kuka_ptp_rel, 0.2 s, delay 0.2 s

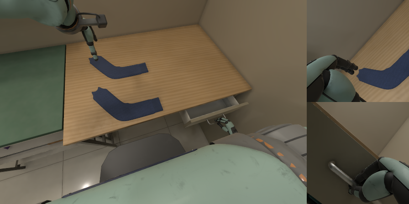R joints -14 76 -71 86 -72 -98 -152, 178 -481 695, 68 13 -72, 73 -3 68, 0, tips 13 36 103, 18 43 106, 6 40 103. L joints 116 55 -87 113 101 -90 114, 507 66 1063, 0 0 -100, -100 0 0, 81, tips 13 10 103, 18 -89 104, 3 -89 105. Torso joints 220. Base. Head -17 56. Camera 137 -24 1321, 40 -16 -90, -29 -96 4

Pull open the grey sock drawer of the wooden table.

R: PTP_REL {A1 -5.06, A2 -3.12, A3 1.11, A4 -4.59, A5 -0.25, A6 -6.04, A7 4.43}
